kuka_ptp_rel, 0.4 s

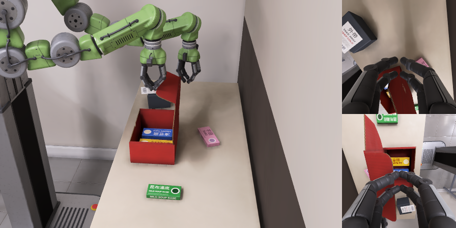R joints -19 -7 90 30 120 148 -41, 506 -50 311, 0 0 -100, -100 1 0, 0, tips 18 -5 146, 18 7 147, -18 8 148, -18 -4 145. L joints 3 29 24 53 50 -135 -155, 623 226 209, 0 0 -100, 92 -38 0, 4, tips 18 10 146, 18 -10 147, -18 -10 147, -18 10 147. Torso joints 824. Base. Camera 674 -1271 929, -7 85 -52, 100 8 0

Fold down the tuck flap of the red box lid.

R: PTP_REL {A1 11.31, A2 6.00, A3 -3.45, A4 -3.47, A5 1.08, A6 -1.65, A7 -12.78}
R: SET_thumb({thumb_x 0.0, thumb_y 15.0, thumb_z -9.8})
R: SET_index({index_x 0.0, index_y -23.4, index_z -16.5})
R: SET_middle({middle_x 0.0, middle_y -22.8, middle_z -16.3})
R: SET_ring({ring_x 0.0, ring_y 22.2, ring_z -14.9})
L: PTP_REL {A1 0.05, A2 0.07, A3 0.21, A4 -0.11, A5 0.27, A6 -0.35, A7 0.20}
L: GRIP(4.3)
SET_torso({t1 -2.1})
